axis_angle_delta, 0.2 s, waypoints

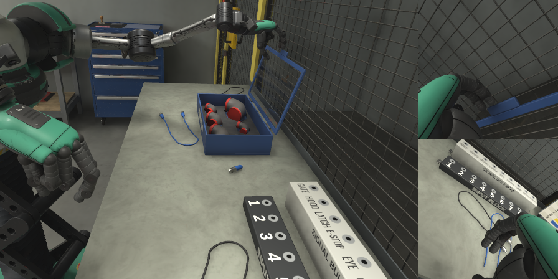R 432 -326 194, 0 0 -100, 99 17 0, 38, tips 16 20 124, 23 74 125, 6 73 125, -10 40 66, -21 39 60. L 742 419 292, 45 35 -82, -66 -49 -57, 48, tips 15 -15 125, 24 -78 125, 6 -79 126, -10 -40 66, -21 -39 60. Base. Camera 684 -641 462, -12 89 -45, 99 16 5

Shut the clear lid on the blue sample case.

right position: 0.0 0.1 0.0; gripper: 3.9; thumb: 0.0 0.0 0.0; index: 0.0 0.0 0.0; middle: 0.0 0.1 0.0; ring: 0.0 0.0 0.0; little: -0.1 0.1 -0.1
left position: 1.1 0.3 -1.5; rotation: 0.41 -0.91 -0.08 0.5; gripper: 4.9; thumb: 0.0 0.0 0.0; index: 0.0 0.0 0.0; middle: 0.1 0.0 0.0; ring: 0.0 -0.1 -0.1; little: 0.0 -0.1 -0.1
base: 0.0 0.0 0.0
